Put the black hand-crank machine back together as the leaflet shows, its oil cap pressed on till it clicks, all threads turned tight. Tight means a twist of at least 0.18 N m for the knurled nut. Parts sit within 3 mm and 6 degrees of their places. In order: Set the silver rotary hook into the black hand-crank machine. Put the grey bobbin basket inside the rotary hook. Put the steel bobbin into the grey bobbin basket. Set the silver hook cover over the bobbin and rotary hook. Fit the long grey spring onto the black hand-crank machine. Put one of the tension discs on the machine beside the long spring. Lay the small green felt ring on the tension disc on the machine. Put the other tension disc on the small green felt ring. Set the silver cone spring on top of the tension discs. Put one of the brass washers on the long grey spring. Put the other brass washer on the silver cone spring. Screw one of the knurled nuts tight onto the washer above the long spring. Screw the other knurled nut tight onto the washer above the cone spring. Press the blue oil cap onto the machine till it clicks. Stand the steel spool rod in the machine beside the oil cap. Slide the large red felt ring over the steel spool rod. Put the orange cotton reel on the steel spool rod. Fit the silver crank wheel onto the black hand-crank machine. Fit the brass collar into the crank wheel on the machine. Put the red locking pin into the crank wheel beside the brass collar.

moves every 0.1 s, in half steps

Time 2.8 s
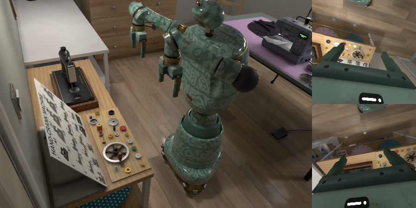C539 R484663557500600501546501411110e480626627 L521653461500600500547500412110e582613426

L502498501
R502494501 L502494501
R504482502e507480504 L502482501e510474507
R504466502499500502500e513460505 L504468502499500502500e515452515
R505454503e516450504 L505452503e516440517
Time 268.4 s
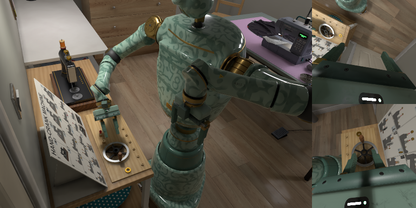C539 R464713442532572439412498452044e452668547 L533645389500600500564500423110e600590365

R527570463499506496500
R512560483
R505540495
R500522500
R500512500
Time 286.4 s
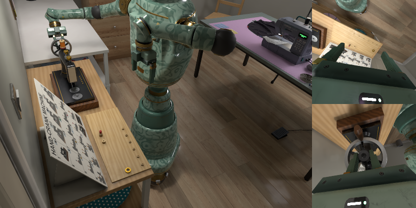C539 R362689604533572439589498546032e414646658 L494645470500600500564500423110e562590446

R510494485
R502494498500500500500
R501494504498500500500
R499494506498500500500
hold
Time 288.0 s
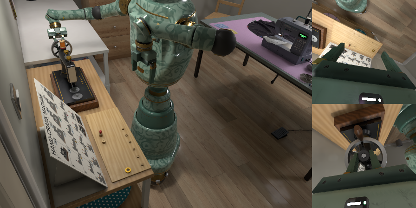C539 R364689601533572439589499546032e414647658 L494645470500600500564500423110e562590446

R507494491
R508494489
R508494489
R507494491
R507494491
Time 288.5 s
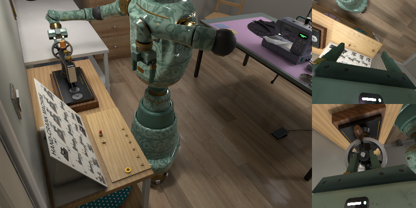C539 R365689598533572439589499546032e415647658 L494645470500600500564500423110e562590446

R507494491
R507494491
R507494491
R507492493
R505492495
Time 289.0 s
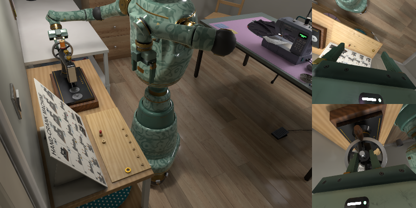C539 R367689595533572439589499546032e415648658 L494645470500600500564500423110e562590446

R505492495
R505492495
R504492497
hold
hold
R502494500
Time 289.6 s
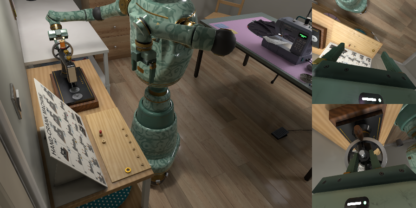C539 R367689594533572439589499546032e415648658 L494645470500600500564500423110e562590446

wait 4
R502494500
hold
hold
hold
R502498500500500500510
R502498500500500500507
hold
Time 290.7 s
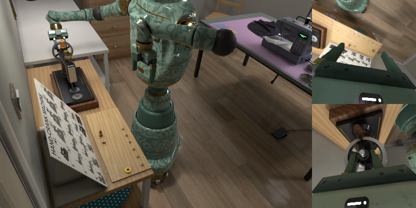C539 R367688594533572439589499546039e415648658 L494645470500600500564500423110e562590446

hold
R500496502
R499488510
R493472523
R486452541
R495448554e503462525
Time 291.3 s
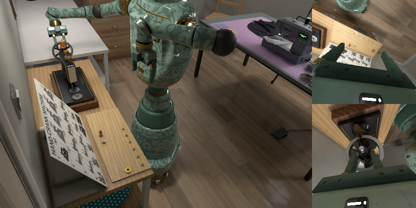C539 R365683599533572439589499546039e414643660 L494645470500600500564500423110e562590446

R527466554e531486538
R558484552e556510548
R582494551e578526553
R594500551e588536548
R599514546502498498500
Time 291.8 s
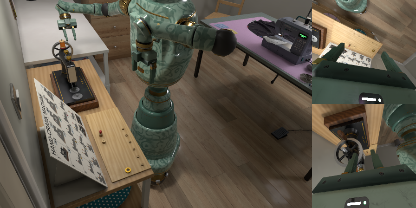C539 R380678613532572438589499546039e430646672 L494645470500600500564500423110e562590446

R596532537504498497500
R585556513511494493500
R572578492517492492500
R560590476519490492500
R557590469519488494500e517540480
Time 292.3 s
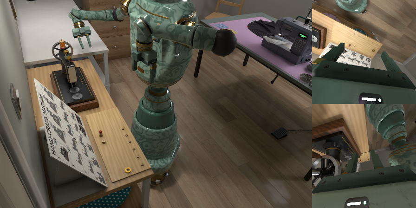C539 R401694615538576448586490550039e445655675 L494645470500600500564500423110e562590446

R559584464516482500500e518546474
R562578458513478506500e520546472
R561572452509474509500e520548468
R557564449507472511500e519548464
R552552444504470515500e517546460
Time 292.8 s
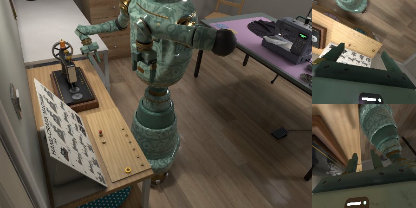C539 R417714603544583466574488566039e450668667 L494645470500600500564500423110e562590446

R549544438502468516500e516546458
R543534435500468518500e514544453
R535526432497470522500e515542452
R527516431495470522500e511538451
R523512431495470522500e507536448
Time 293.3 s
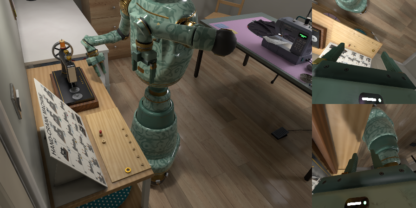C539 R428723586537590477553500585039e453679654 L494645470500600500564500423110e562590446

R520506428493472523500e507534446
R516500427491474523500e509532447
R511496431491476523500e507528448
R509494437493478521500e505522450
R506494452494482515500
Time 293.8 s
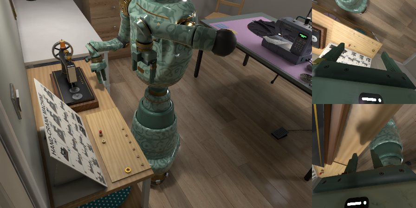C539 R431723569524594478532514594039e455687640 L494645470500600500564500423110e562590446

R504496470497490510500
R502498486497496506500
hold
R500498500500500500500
hold
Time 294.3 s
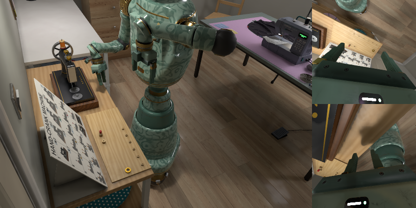C539 R432723563519595477524518595039e455688637 L494645470500600500564500423110e562590446

hold
hold
R502500502
B500502500
B502508500
B504518500
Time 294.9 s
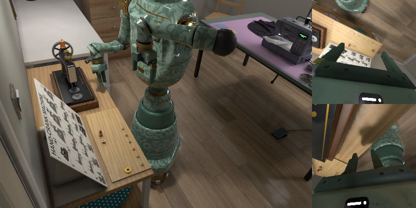C539 R432723562520595477524518595039e455688636 L495645469500600500564500423110e563590445

B506529500
B507539500
B509546499
B510552499
B511556500
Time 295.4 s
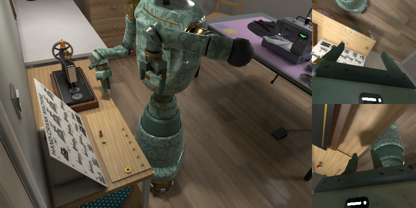C539 R443723543520595477524518595039e466688617 L505645450500600500564500423110e572590426

B512559500
B512559500
B511557499
B510553499
B510547500
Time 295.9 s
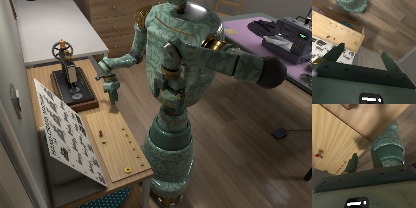C539 R458723516519595477524518595039e480688590 L519645422500600500564500423110e587590398

B508540500
B506531500
B504522500
B502511500
hold
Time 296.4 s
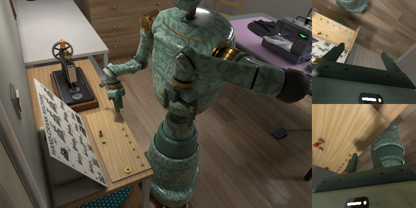C539 R465723502519595477524518595039e488688576 L527645409500600500564500423110e594590385

hold
hold
hold
hold
R499500490499496504500
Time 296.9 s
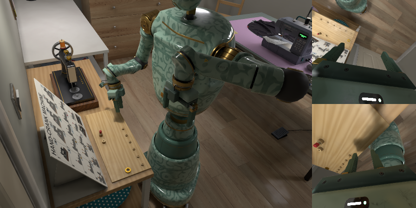C539 R465723502519595477524518595039e487688576 L526645409500600500564500423110e594590385

R499500476499492508500
R500502452498488514500
R501502430497482522500
R501500417497476526500e501516430
R503496414496474528500
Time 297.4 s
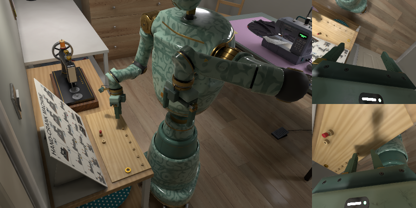C539 R464723488508597477508522597039e487691564 L526645409500600500564500423110e594590385

R508494412496474528500
R511492413496474530500
R513492415496474530500
R517492417496474528500
R521492420494474528500
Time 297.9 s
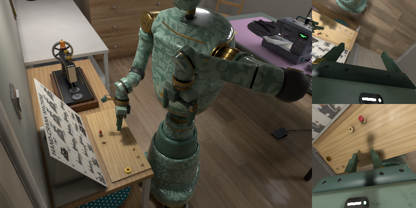C539 R467722465489596474478523595039e483692547 L526645409500600500564500423110e594590385

R522494422494474528500
R524496423494474528500
R524498423494474528500
R526498423492474527500
R528500425493472525500
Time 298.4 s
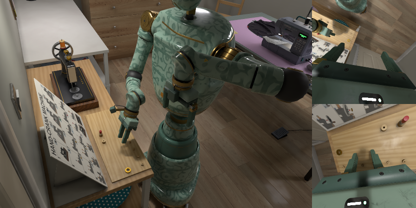C539 R473721446473590466453518586039e480689533 L526645409500600500564500423110e594590385

R528502427493472525500
R528504425493472525500
R526504425493472525500
R526502427493472525500
R522502428491472525500
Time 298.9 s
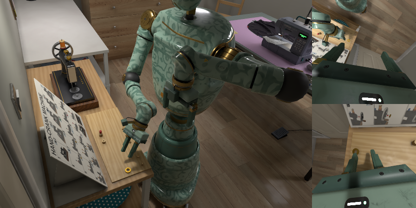C539 R480722424462579452427507568039e477683519 L526645409500600500564500423110e594590385

R517506432491474523500
R510524451494480517500
R506540471497488510500
R504540486
R503528496
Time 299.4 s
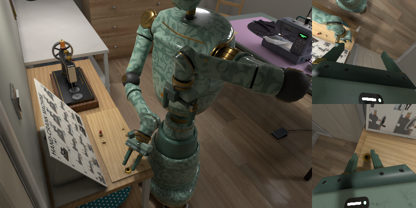C539 R483729413460571442418499557039e478678510 L526645409500600500564500423110e594590385

R502516502
R502508502
R500504502
hold
hold
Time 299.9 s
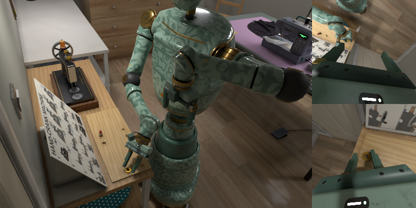C539 R483731413460571442418500557039e479678510 L526645409500600500564500423110e594590385

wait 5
R498500500
hold
hold
hold
R496504501
R492510503
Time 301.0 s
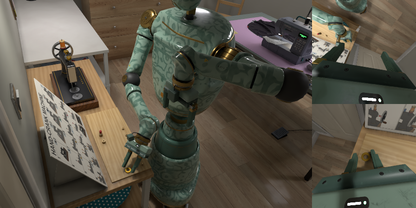C539 R482732413460571442418500557039e478678510 L526645409500600500564500423110e594590385

R492512501
R498510502
R502506500
R502504500
hold
hold
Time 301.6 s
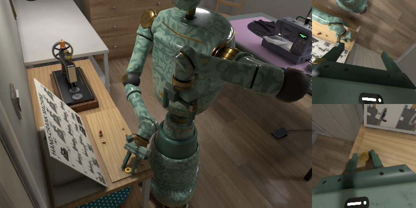C539 R481734413460571442418500557039e478678510 L526645409500600500564500423110e594590385

R500500502500500500479
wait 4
R500500500
hold
hold
R500488500
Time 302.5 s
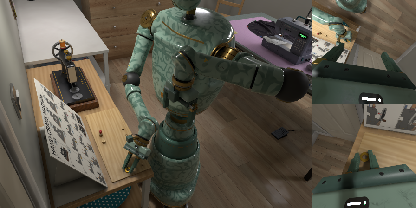C539 R481734413460571442418499557026e478678510 L526645409500600500564500423110e594590385

R500474500
R498448502
R494432511498500498500
R483446536493498489500
R470472561488498480500
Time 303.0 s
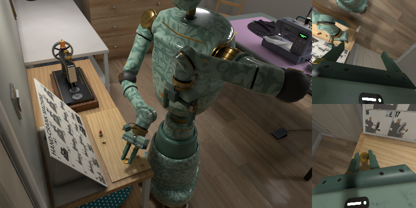C539 R479721418465572440417506556026e473679516 L527645409500600500564500423110e594590385

R462490574485496474500
R463496580484496472500
R468496587484494472500
R474494591486494472500
R477490596486494472500
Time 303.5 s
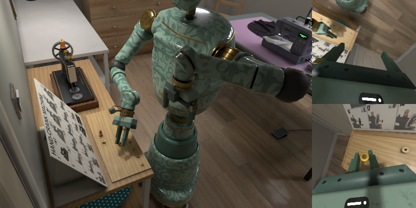C539 R471720440486569429420534550026e456679544 L526645409500600500564500423110e594590385

R481488598485494474500
R483486599485494474500
R487486599486496472500
R489484599486498472500
R489484599486498472500
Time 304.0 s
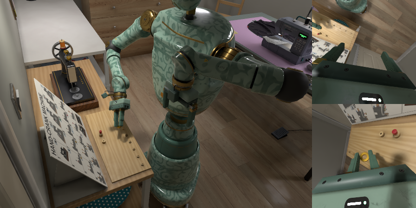C539 R467716467505561421431559542026e448667575 L526645409500600500564500423110e594590385

R485484599486500472500
R481484596486502472500
R478486590487504476500
R477488580489504478500
R483492556492504483500
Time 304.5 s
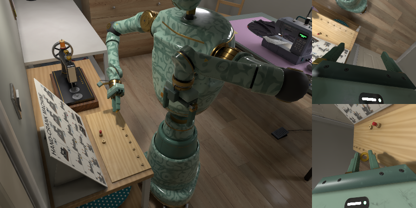C539 R462712490515549414448577536026e447648597 L526645409500600500564500423110e594590385

R488496533495502489500
R494498515
R497500506498500500500
hold
hold
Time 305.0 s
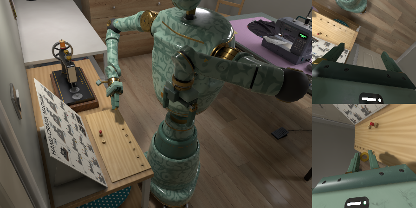C539 R461712493515547413450580535026e447644600 L526645409500600500564500423110e594590385

hold
hold
hold
R502500498
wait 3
B500498500
B498492500
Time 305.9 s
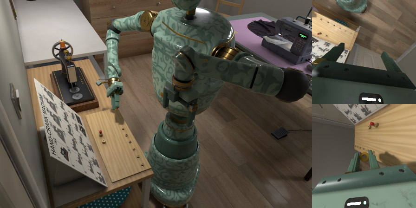C539 R461712493515547413450580535026e447644600 L526645409500600500564500423110e594590385

B496484500
B495476500
B493469500
B492462500
B491457501
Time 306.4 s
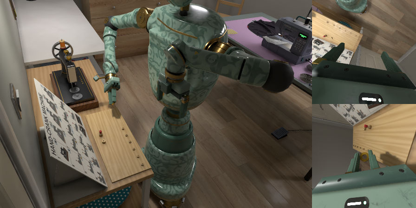C539 R454712505515547413450580535026e441644612 L520645422500600500564500423110e588590398

B490454501
B489454500
B490454500
B491455500
B491458500
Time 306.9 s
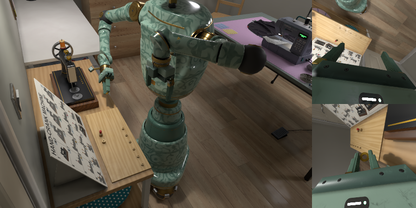C539 R443712528516547413450580534026e430644634 L509645444500600500564500423110e576590420

B492463500
R502498500 B493469501
B495477501
B497485500
hold
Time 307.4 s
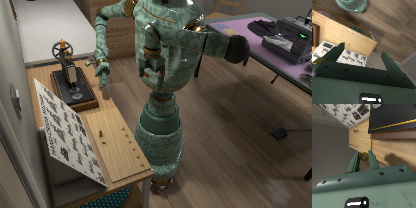C539 R436712542516547413450580534026e422644648 L502645458500600500564500423110e570590434

hold
hold
hold
hold
R494498513498502498500
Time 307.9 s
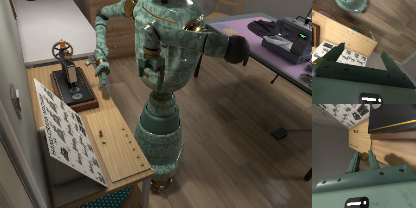C539 R436712541516547413450580534026e422644648 L502645458500600500564500423110e569590434

R488496529497502496500
R479492554493504489500
R468488576490508485500
R458484589488510482500
R451478594486512482500
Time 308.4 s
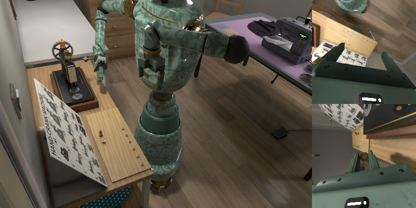C539 R429709557515540410461587532026e424634655 L502645458500600500564500423110e569590434

R447476594486514482500
R443474593484516484500
R437474592484520486500
R433474590484522486500
R432474588484522486500
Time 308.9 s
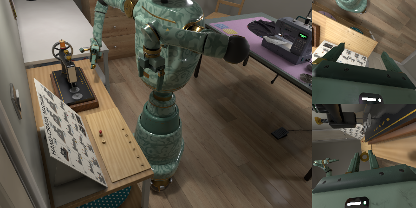C539 R413702581505526404479595524026e425622658 L502645458500600500564500423110e569590434

R430474587483524488500
R428474587483524490500
R428474585481524491500
R428474587481526491500
R426476587481526491500
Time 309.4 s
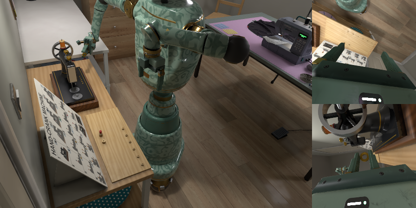C539 R394695605485511402493599512026e426621659 L502645458500600500564500423110e569590434

R424474585481524491500
R422474572481522491500
R414476527487516494500
R408478478492508497500
R415484454
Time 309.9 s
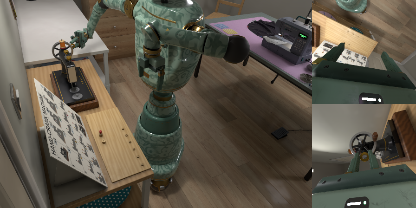C539 R372689616471500404500600500026e426628658 L502645458500600500564500423110e569590434

R433490455
R458494466
R477498477
R490500487
R493500493
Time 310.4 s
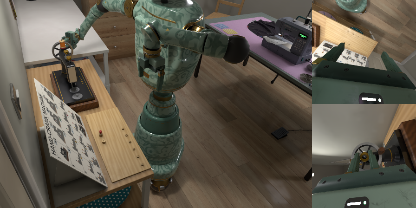C539 R361687608470500404500600500026e424632655 L502645458500600500564500423110e569590434

hold
hold
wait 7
R500498498
R499498496
R497498492502500500500
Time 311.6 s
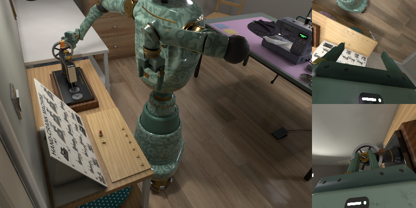C539 R360687607470500404500600500026e424633655 L502645458500600500564500423110e569590434

R495498491502502500500
R495498491
R499498490502500502500
R501498490
R503498492
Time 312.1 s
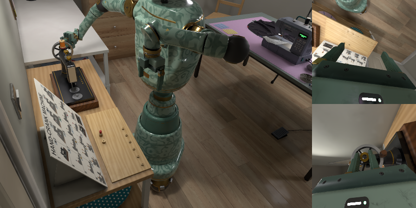C539 R360687604470501405499600501026e424632655 L502645458500600500564500423110e569590434

R505500491
R507500491
R507500491
R505500491
R505500491
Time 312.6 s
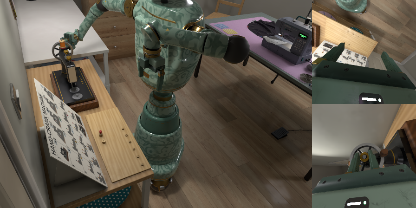C539 R361687602470501405499600501026e424631655 L502645458500600500564500423110e569590434

R505498491
R506498489
R506498489
R505500491
R505500493
